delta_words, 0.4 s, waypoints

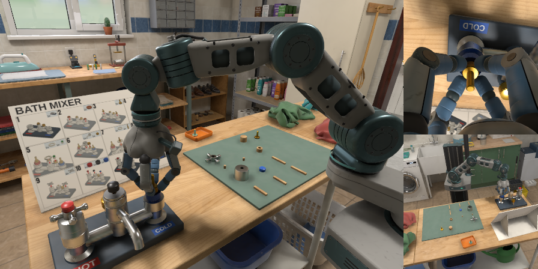R -113 352 485, 0 100 0, -100 0 1, 22, tips 0 -21 156, 20 0 156, 0 20 154, -21 0 155. Base. Camera 478, 1 41 91, 100 -2 0

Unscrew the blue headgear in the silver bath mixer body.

R away 1 cw 57 close 2t500501500i498500500m500499499r501500500
